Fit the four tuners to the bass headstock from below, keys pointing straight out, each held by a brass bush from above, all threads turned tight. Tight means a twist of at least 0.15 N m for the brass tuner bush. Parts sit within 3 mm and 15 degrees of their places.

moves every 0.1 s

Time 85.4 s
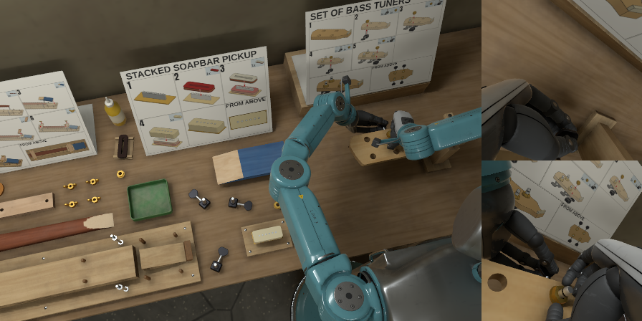C569 R609780380501600502516498599015t517525607i517568607m507544573e674708360 L605785391599512496512401500000t515461624i523446625m506447626e528736329

R500499500500443501500
R500500501499443500500e549494488
R500500502499447501500 Le499501500
R499499501500456501500e523489491
R499501500500462501500e507482494 Le498501500
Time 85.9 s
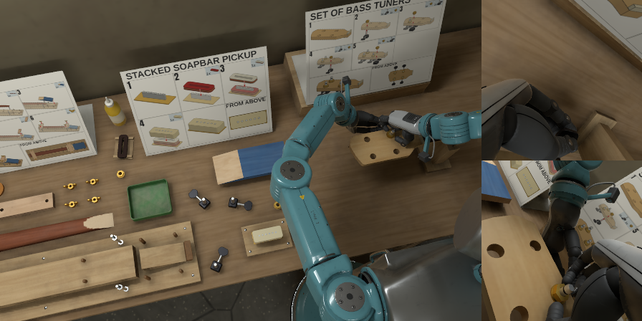C569 R609780380500600501428499569014t517526607i517568607m507543574e694704355 L605785391599512496512401500000t515461624i523446625m506447626e529736329

R499499501499466501500
R500499501499471501500
R499498503500475501500m499500501e502503500
R498500502501477500500e509526502
R499501500500477500500
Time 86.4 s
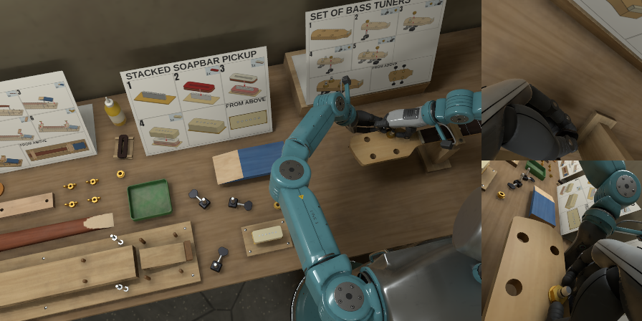C569 R608779380498600501403498524014t517527607i517568608m506543574e694702355 L605785391599512496512401500000t515461624i523446625m506447626e529736329

R500500500500474500500
R500500500500466500500
R499500499500459500500
R499500499500452501500
R499500499500447501500e457517511
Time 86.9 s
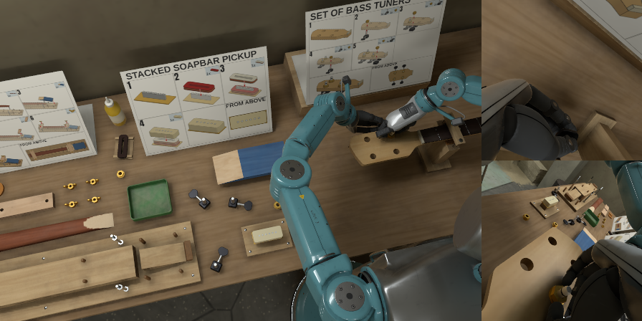C569 R608779380498600499409498459014t517527607i517568608m506543574e689718358 L605785391599512496512401500000t515461624i523446625m506447626e529735329

R498501499500444500500
R498501499501443500500
R499501499501442500500e434502502 Lt502485494i499505498m499509495
R500500498501442499500
R500500499501447498500t501505500i501495500
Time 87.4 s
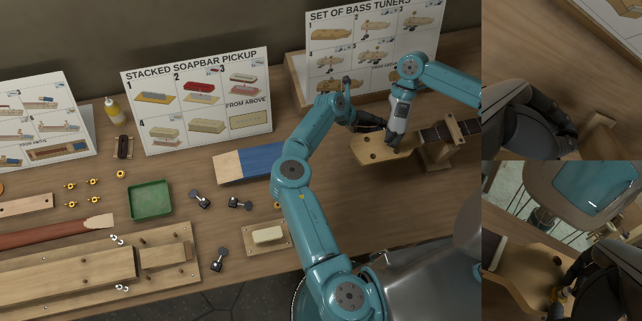C569 R608779379498600497489497401014t517527607i517568608m506543574e658721360 L605785391599512496512401500000t515461624i523446625m506446626e529736329

R500502499501454498500
R501503500502469499500
R501502501t500498500i500495500
R501502501502505498500i500495500e502497501
R501501501501520498500i500495500
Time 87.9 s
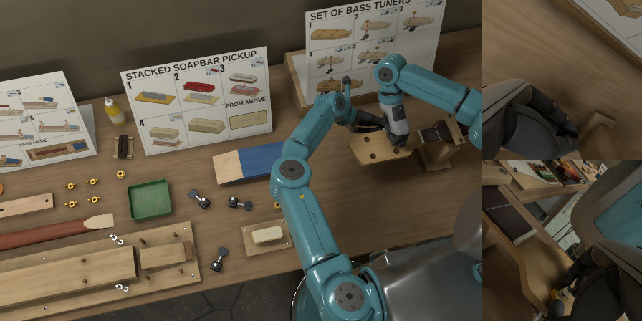C569 R608780379500600497530497405009t517529606i518561608m506543574e647721357 L605785391599512496512401500000t515461624i523446625m506446626e529736329

R500501502501535499500i501495500
R501502503501548499500t500503499i500497499m501500500e545500508
R502502503501556499500t501510497i501493496m501500497
R502502503501559499500t502515493i502488492
R502502503500559500500t502515493i503485491m500500497e566496496
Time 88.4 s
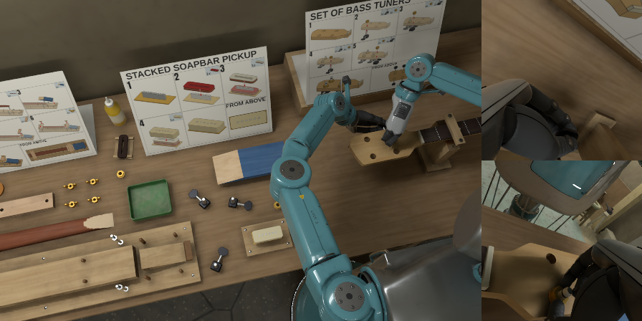C569 R608780380500600499448499414007t517530606i518561608m507543572e671721360 L605785391599512496512401500000t516461624i523446625m506446626e529736329

R502502502500559500500t502515493i504483491m500500497
R503502501500556500500i503483491m500500497e552485489
R503502500500550501500m500500497
R503502501500545500500m500500497
R502503499500537500500e512470494
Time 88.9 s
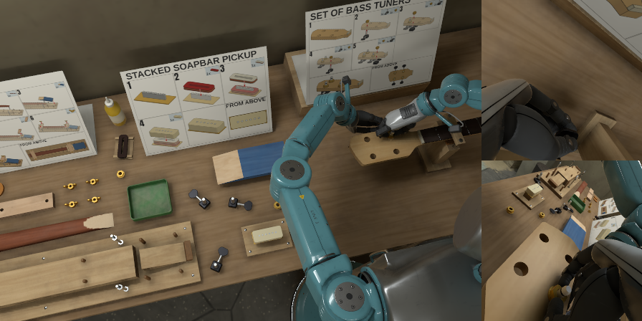C569 R608780381499600500400499493007t519531607i521561609m507543568e694713356 L605785391599512496512401500000t515461624i523446625m506446626e529736329

R502503499500529500500t500515492m500500497e501464496
R502503498500526500500
R503503498500525500500m500500497e497477497
R503503497500525500500e505502499
R502504497499530500500e512526500
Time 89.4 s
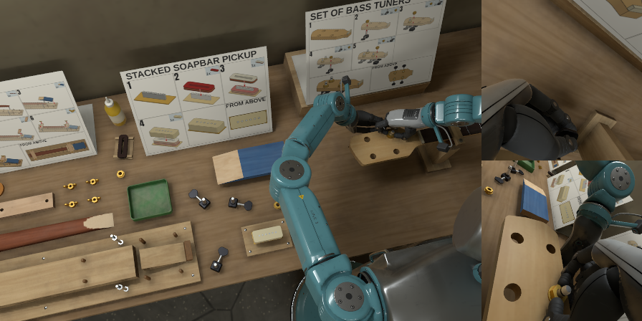C569 R608780381498600501409498541007t518531607i521561609m507543564e695701354 L605785391599512496512401500000t515461624i523446625m506446626e529736329

R502503497500536499500m500501499e504529503
R502503498500540499500
R501503498500547500500
R501503498500555500500e464510512
R500503498501558500500
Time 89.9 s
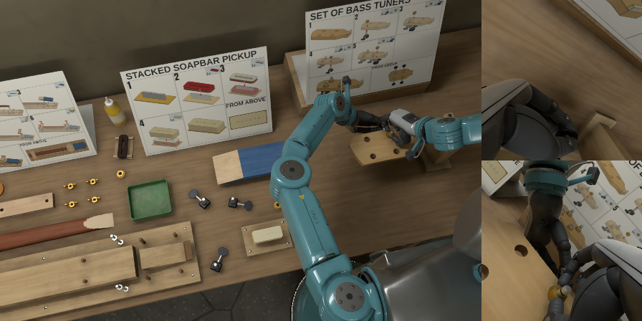C569 R609779380499600501466499594007t519531607i521561609m507544563e689711358 L605785391599512496512401500000t515461624i523446625m506446626e529735329

R500503498501559499500e447509511
R500503498500559499500
R500504498500557499500e446507502
R500503498500550498500e455501499
R500503498501539498500t501510495i500488493e467500498
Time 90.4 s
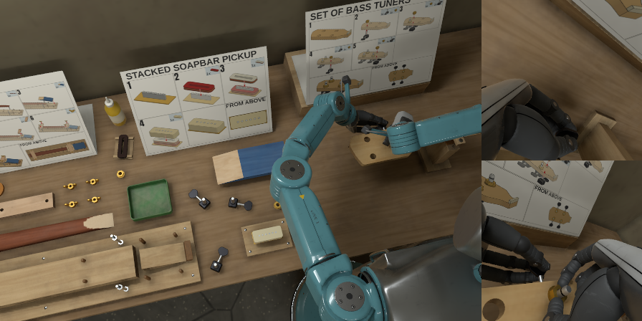C569 R609779379501600501562499578007t519531607i521561609m507544563e663714360 L605785391599512496512401500000t515461624i523446625m506446626e529735329

R500502499501522499500t500503499i499496499
Rt500499500i500501500
Rt499498500
Rt500497500i501503500
R500501501t499497500i500503500
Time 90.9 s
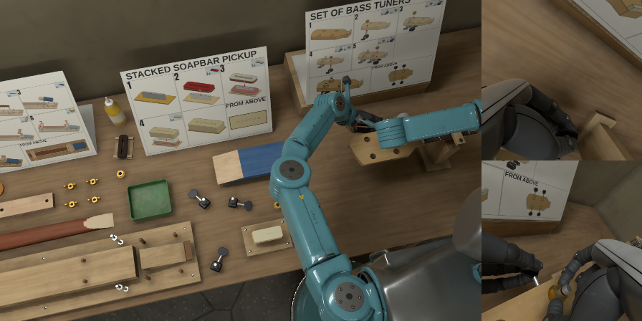C569 R609780379502600501576498565009t519529607i521562608m507544563e658715360 L605785391599512496512401500000t515461624i523446625m506446626e528736329

R500501501t499495500i499507500m500500502
Rt499497500i498507500m500500506
R500500501500499500500t499499500i497504500
R500499501500487500500i498500500m500500506e507491500
R501499501500471500500i498499500m500500505
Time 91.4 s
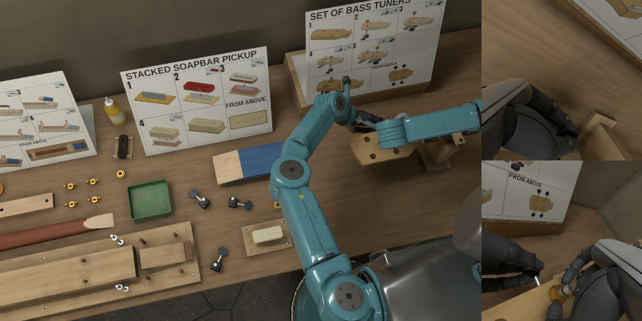C569 R609780379502600501571498570016t517526607i518569608m507544569e659714360 L605785391599512496512401500000t515461624i523446625m506446626e529736329

R501499501500457501500m500499505
R501500501500448501500e544488500
R500499501500444501500
R500500501500443500500e552490493
R500499501500443500500
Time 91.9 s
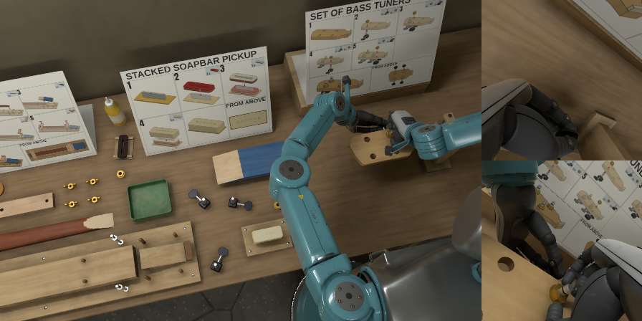C569 R609780380500600502487498599015t517526607i517568608m507543574e681708359 L605785391599512496512401500000t515461624i523446625m506446626e528736329

R499499500500443501500e545490487
R499500501500449501500
R500500501499458501500e516485492 Le501499500
R500501501499463501500e502479495 Le499499501
R499499502499468501500
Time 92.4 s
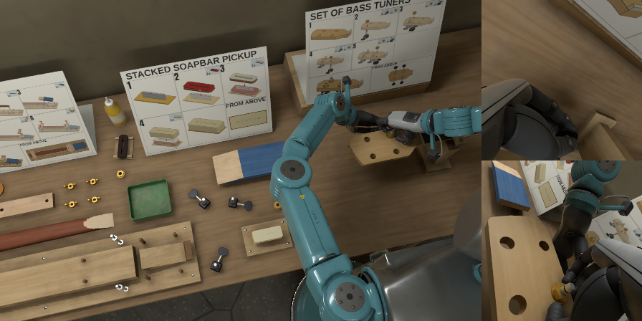C569 R609780380499600501416499554015t517526607i517568608m507543574e694700354 L605785391599512496512401500000t515461624i523446625m506446626e529735329

R499499502500473501500e495494500
R498499502501476501500m499501501e506516502
R499500501500477501500
R500500500500476500500e507534503
R500500500500470500500
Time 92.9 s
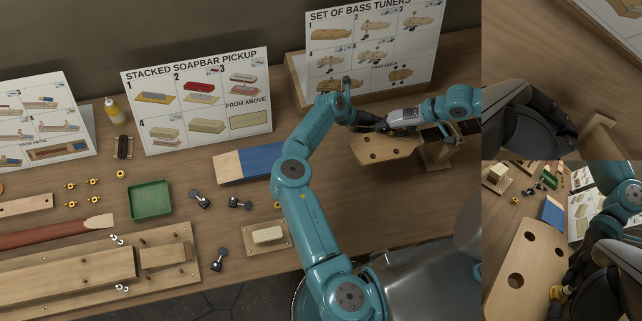C569 R608780380498600500401498511015t517526607i517568608m506544575e696707355 L605785391599512496512401500000t515461624i523446625m506446626e529735329

R500500500500462500500
R499500499500456500500
R498500499500450500500e462518511
R498501499500445500500
R498501499500443501500m501500500e441507508
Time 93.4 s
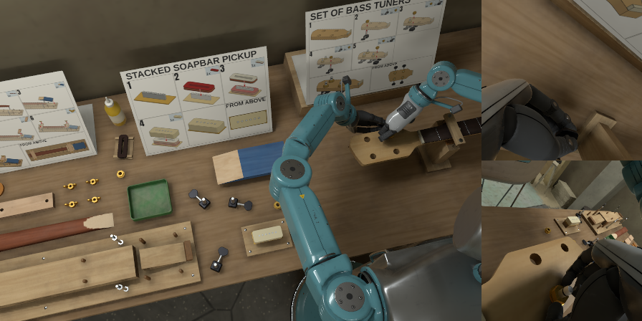C569 R608780380498600498425498434015t517526607i517568608m506544575e681720360 L605785391599512496512401500000t515461624i523446625m506446626e528735329

R499501499501442500500
R500500498501442499500
R500501498501444499500t500503500i500496500
R500502499501450499500t500505500i500495500e449497492
R501502500502460499500i501495500
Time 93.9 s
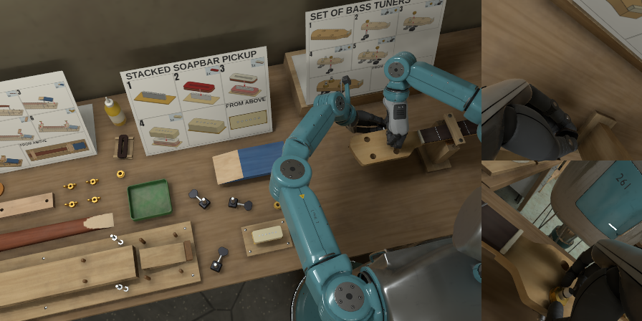C569 R608780379499600496515496401012t517528607i517565608m507544575e651722358 L605785391599512496512401500000t515461624i523446625m506446626e529735329

R501502501502478498500t500499500i501494500
R500502501502497498500i501495500
R500502501501513499500i500495500
R501502502501526499500t499503499i500497498m500500499
R501502503501540499500t500510497i501493496m500500497e536500507
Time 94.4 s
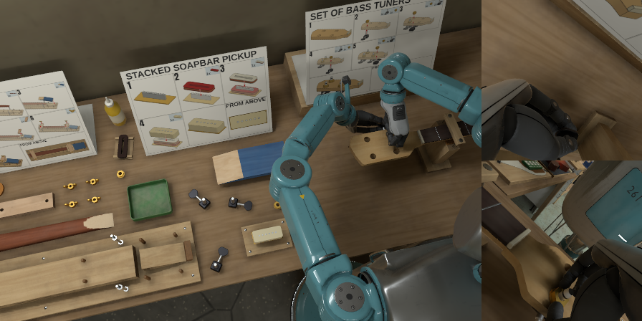C569 R608780379500600497515497401010t517527607i518560608m507544574e650722358 L605785391599512496512401500000t516461624i523446625m506446626e529735329

R501502503501551499500t502515493i503488492
R501502502501556499500t502515493i503485491m500500497
R502502502500557499500t503516492i503483490m500500497e564497500
R502502502500557499500m500500497
R502502502500557500500m500500497
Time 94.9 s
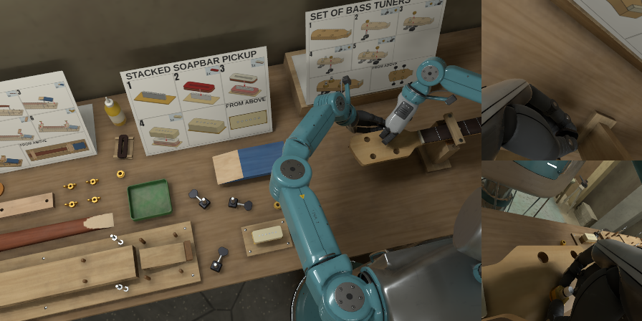C569 R608780380499600499427498431009t518529607i518562609m507544570e679720360 L605785391599512496512401500000t516461624i523446625m506446626e529735329

R503502501500555500500e549485489
R503502501500551500500m500500497
R502502500500542501500e521471492
R502502500500532501500
R502502500500526501500m500500497e501469496
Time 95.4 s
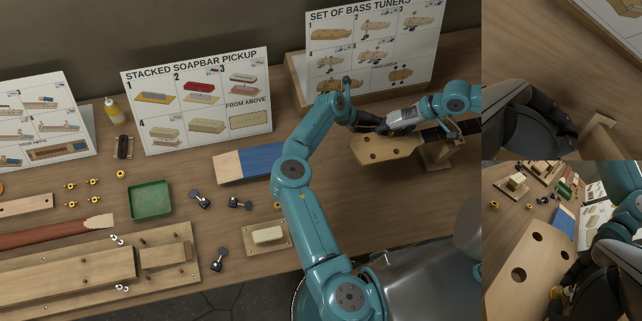C569 R608780380498600500400498506008t519529607i518562609m507544566e695709355 L605785391599512496512401500000t515461624i523446625m506446626e529735329

R502503500500525500500
R502503499500525500500e496476497
R502503498500525500500t500515492m500501498e504499499
R502503498500525500500e509515500 Le500499500
R502503499500526500500e509524501
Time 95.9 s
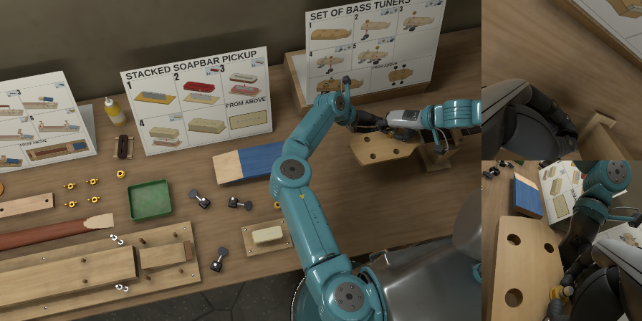C569 R608780380499600501413499549009t519529607i518562609m507545563e695702355 L605785391599512496512401500000t515461624i523446625m506446626e529735329

R502503499500528500500e505528502 Le499503499
R502503499500539500500
R502503499500549500500
R502503498501548500500
R501502498501540500500t500512494i502486493e468506509
